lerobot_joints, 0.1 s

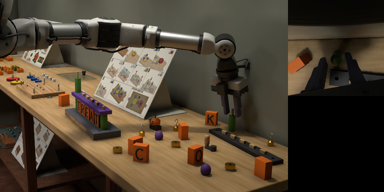R joints -17 88 96 56 100 74 129, 952 -111 66, 25 5 -97, 18 -98 0, 35. Torso joints 654. Base. Camera 16 -1101 434, 51 83 -23, 86 -52 0
{"j1.pos": -17.3, "j2.pos": 88.2, "j3.pos": 96.1, "j4.pos": 55.7, "j5.pos": 99.6, "j6.pos": 74.4, "j7.pos": 128.8, "grip.pos": 31, "t1.pos": 653.9, "forward.pos": 0.0, "left.pos": 0.0, "turn_left.pos": 0.0}

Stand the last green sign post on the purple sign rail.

{"j1.pos": -16.7, "j2.pos": 86.2, "j3.pos": 97.2, "j4.pos": 54.2, "j5.pos": 100.6, "j6.pos": 72.2, "j7.pos": 129.0, "grip.pos": 31, "t1.pos": 654.0, "forward.pos": 0.0, "left.pos": 0.2, "turn_left.pos": 0.0}
